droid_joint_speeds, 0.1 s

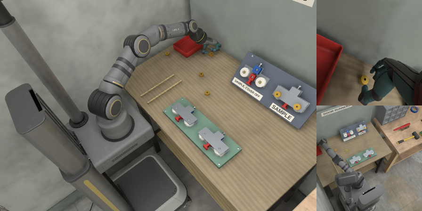R joints -25 64 -22 53 -10 40 55, 685 92 21, 0 0 -100, 87 -49 0, 24, tips 13 14 91, 13 64 91, 5 37 62. Torso joints 543. Base. Camera -17 -661 891, 25 59 -77, 80 -57 -17

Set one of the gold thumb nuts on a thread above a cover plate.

[0.01, 0.08, 0.00, -0.04, 0.00, -0.04, 0.03, 0.77, 0.009, 0.013, 0.000, 0.007, -0.020, 0.001, 0.000, 0.000, 0.000, 0.000, 0.000, 0.000, 0.00]
